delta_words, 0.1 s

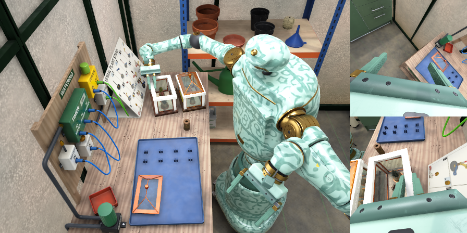R -182 1021 1249, 11 67 -73, -98 -7 -20, 19. L 164 791 405, -56 77 -30, -58 -11 81, 110. Base. Camera 1154, -4 71 70, 100 5 0

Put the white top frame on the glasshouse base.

R left 3 down 4 near 1 tipright 1 close 19 L right 0 B500500500
